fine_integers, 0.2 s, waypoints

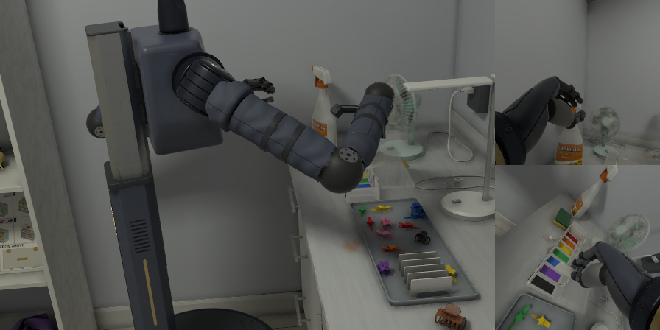R 516 -90 122, 6 1 -100, 26 97 2, 0, tips 15 42 124, 24 55 125, 7 55 125, -10 42 56, -22 41 51. L 354 242 231, 89 -43 -13, -32 -40 -86, 15, tips 15 -32 124, 21 -62 125, 4 -62 125, -13 -62 121, -28 -64 109. Base. Camera -164 -1438 753, 23 89 -39, 96 -28 -8
51621,-8983,12182,4039,30553,202,0,1502,4157,12423,2374,5451,12543,685,5452,12495,-975,4206,5593,-2186,4146,5123,35423,24195,23085,-15510,14357,-17644,1464,1456,-3195,12383,2141,-6153,12525,365,-6165,12522,-1258,-6218,12120,-2761,-6357,10937,0,0,0

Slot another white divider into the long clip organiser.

52653,-3711,12434,4162,30438,376,0,1601,5276,12015,2278,4988,12365,618,4870,12217,-985,4225,5580,-2129,4105,5152,35405,24194,23124,-15501,14359,-17652,1471,1521,-3161,12406,2144,-6156,12524,367,-6178,12520,-1257,-6222,12117,-2753,-6363,10935,3,-1,-3
